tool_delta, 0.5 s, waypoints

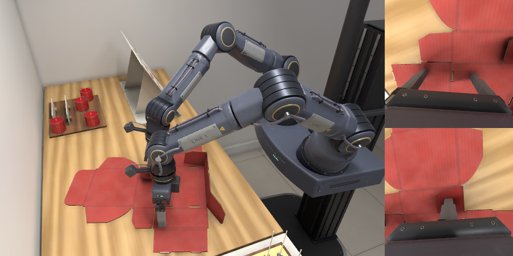R -138 699 754, -21 98 -6, -1 6 100, 0. L -77 711 606, -1 100 -1, 7 1 100, 110. Base. Camera 726, 0 58 82, 100 0 0

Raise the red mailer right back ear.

R506532426494499499522 L505489482503506497460 B500500500
